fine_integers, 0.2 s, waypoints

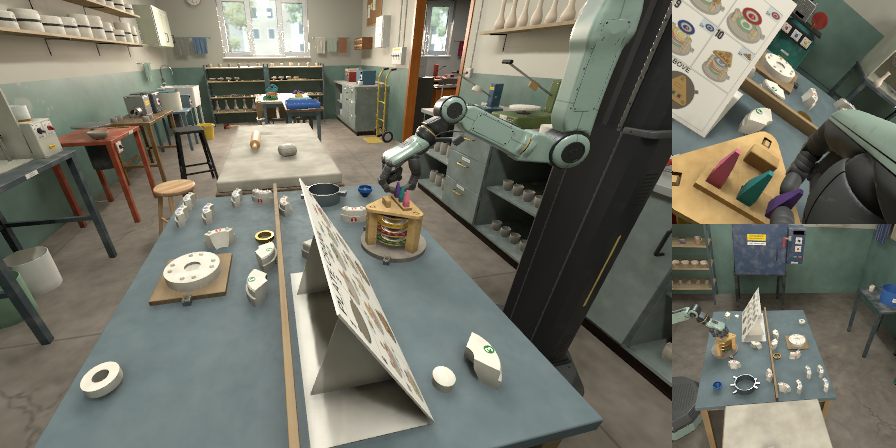R 512 -70 154, 5 0 -100, 100 -8 5, 4, tips 22 39 129, 24 70 131, 8 53 76, -13 50 67. Base. Camera 860 692 501, -19 -86 -48, -98 22 -1
51177,-7012,15366,22806,21070,642,381,2197,3863,12880,2437,6974,13118,817,5333,7642,-1334,5011,6727,0,0,0

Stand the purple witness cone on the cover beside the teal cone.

51180,-7014,15558,22804,21069,646,1362,2197,3063,12880,2337,7873,13018,817,5233,8242,-1334,4911,7327,-5,0,-1
